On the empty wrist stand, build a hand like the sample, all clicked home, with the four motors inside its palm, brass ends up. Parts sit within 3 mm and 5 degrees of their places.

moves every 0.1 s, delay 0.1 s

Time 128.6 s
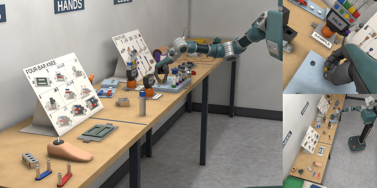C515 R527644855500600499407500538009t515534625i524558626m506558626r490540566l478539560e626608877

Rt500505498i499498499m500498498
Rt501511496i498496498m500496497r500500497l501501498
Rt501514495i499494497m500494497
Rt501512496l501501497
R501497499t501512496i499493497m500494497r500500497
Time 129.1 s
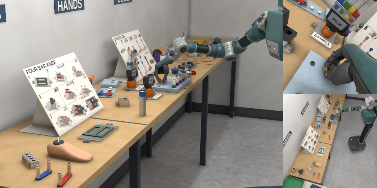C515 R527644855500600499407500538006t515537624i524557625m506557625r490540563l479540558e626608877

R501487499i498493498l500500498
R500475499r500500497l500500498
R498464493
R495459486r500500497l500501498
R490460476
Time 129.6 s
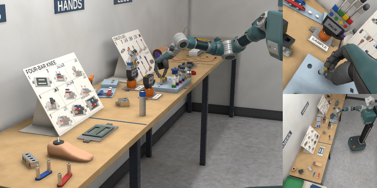C515 R526635854500600499407500538005t515537624i524557625m507557625r490540560l479540555e624606877

R487464469500499500500r500501497l500501498
R485469464e468491479
R484473461l500501498
R483476459501500501500r499501499
R482478458501499501500
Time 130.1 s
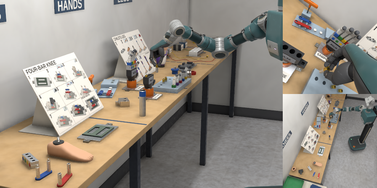C515 R518616836500600499407500537005t515536624i524557625m507557625r491541557l478542552e605601864

R482482458
R483487459r500501499
R486495464
R488504469
R493512480
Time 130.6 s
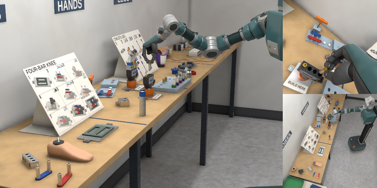C515 R508610815500600500407500536005t515537624i524557625m507557625r490542556l478542551e593598848

R497516490
R500511497
hold
hold
hold
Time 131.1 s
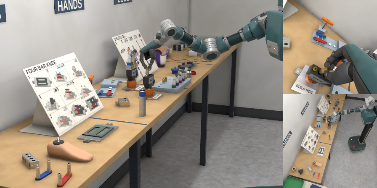C515 R507615811499600500407500536005t515537624i524557625m507557625r490543556l478542551e593600846

R501500499
R502501499
R502502499
R502502499500500501500
R502503499
R502504499
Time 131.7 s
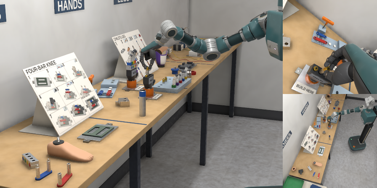C515 R507616811499600500407499536005t515536624i524557625m507557625r490543556l478542551e594600846

R501505499
R501505499
R501505499
R501505499
R501505499
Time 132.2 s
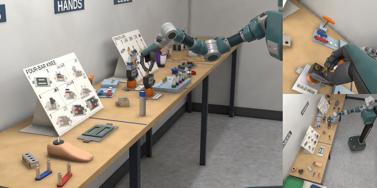C515 R507619811499600500407499536005t515536624i524557625m507557625r490543556l478542551e594602846

R502505499
R502505499
R501505499
R501505499
R501504499
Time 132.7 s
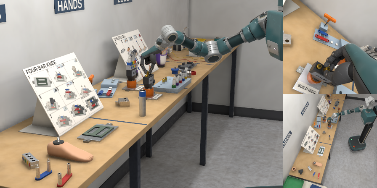C515 R507622811499600500407499536005t515536624i524557625m507557625r490543556l478542551e595604846

R501504499
R501505499
R501504499
hold
hold
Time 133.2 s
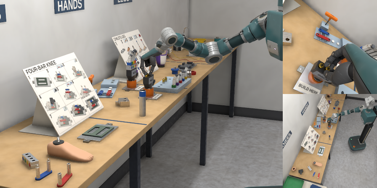C515 R507624811499600500407499536005t515536624i524557625m507557625r490543556l478542551e596604846

R501501499t501506498i500497499m500497499
Rt500501500i500499500m500499500
Rt500499500i500501500m500501500
R501499499
R501491499i500502500m500502500
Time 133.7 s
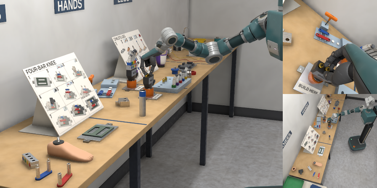C515 R507624811499600500407499536008t515534625i524557625m506557625r490543556l478542551e596604846

R502483501t500499500i500502500m500502500
R507480512t500493500i500508500m500508500r500499502l500499501e500491512
R513484525m500508500r500498506l500500503
R517496537t500495500i500505500m500506500r500499505l500499504
R520507542t500499500m500501500r500499503
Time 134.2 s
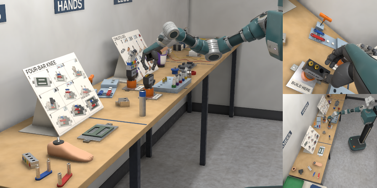C515 R511618821498600500407499536023t515528624i524566625m507566625r490541560l478541554e599602855

R520514543r500500502l501497504
R520516543500501499500r500500502l501498503
R520518542r500500502l501499503
R520518541r500500502
R520519541r500500502l500500502e532496530
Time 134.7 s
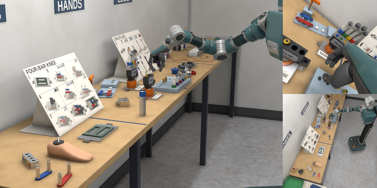C515 R522627844499600500407499537022t515528624i524566625m507565625r490541563l479539558e615605871

R519518540r500500502
R517516535r500500502
R514515529
R511514523
R509512517
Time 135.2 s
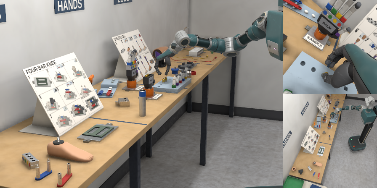C515 R529636862499600500407499537022t515528624i524566625m507565625r490541566l478539560e630602883

R505507508
hold
R501499499
hold
hold
R500506499500501499500
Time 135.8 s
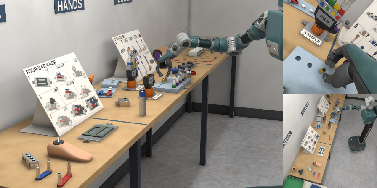C515 R531638864499600500407499537022t515528624i524566625m507565625r490541566l478539560e632602884

R499513499501501499500t500503500i500497500m500497500
R499515499t500505500i500495500m500495500
R501512499t500505500i500495500m500495500
R502506499t500505500i500494500m500495500
Rt500504500i500494500m500495500
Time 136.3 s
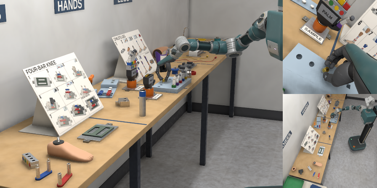C515 R530643864500600501407500538014t515532624i524562626m507561625r490541566l478539560e631604882

Rt500504500i500494500m500495500
Rt500499500i500499500m500495500
Rt500502499i499497499m500499499
Rt501508497i499496498m500498498r500500499l500500499
Rt501513496i499494498m499498498r500500497l501500497
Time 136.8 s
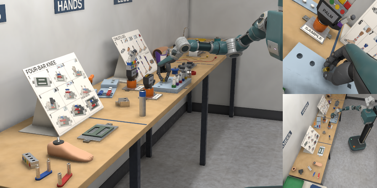C515 R530644864500600501407500538008t515533625i524557626m507555626r490541566l478539560e632604882

Rt501511497
R501497499m500497499r500500497l501501497
R501487499i498493498r500500497l501501497
R500475497m500496499
R495468487r500500497l500500498
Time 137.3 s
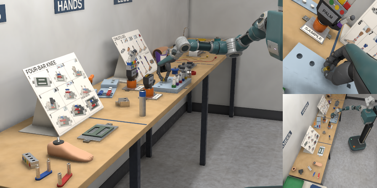C515 R530640864500600501407500538005t514536624i525557626m506556625r490541561l479540555e631603883

R490467475t502510497i498492497r500500497l500500498
R486468466l500500498
R484470462r500501497l500501498
R484472460
R484473460500499500500
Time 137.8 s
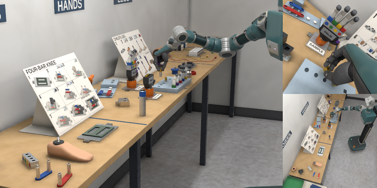C515 R524626852500600501407500538005t514536624i524557626m506555625r490541558l479540553e619603876

R484474460m500497498r499501499l500501499
R483475459t502511497
R483478459r499501499e470490472
R483482459500499501500i498492497r500501499
R485490463
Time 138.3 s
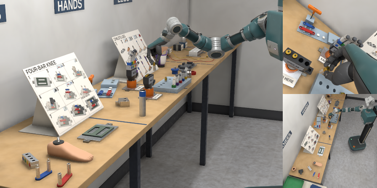C515 R514612828501600500407500537005t514536624i524557626m506555625r490542556l478542551e599599858

R488499468t502512496
R492509479i498491497
R497514488m500496498
R500511496
hold
